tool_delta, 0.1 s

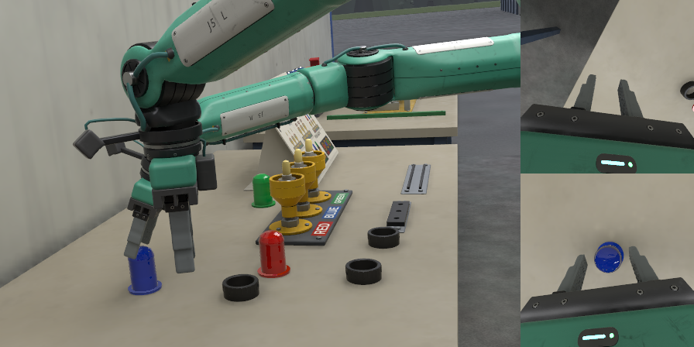R -239 359 1082, -40 92 5, 14 1 99, 63. L -109 261 728, 0 100 0, -9 0 100, 34. Base. Camera 442, -2 23 97, 100 8 0

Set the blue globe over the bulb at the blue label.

R491500521500500500500 L500500500 B500500500
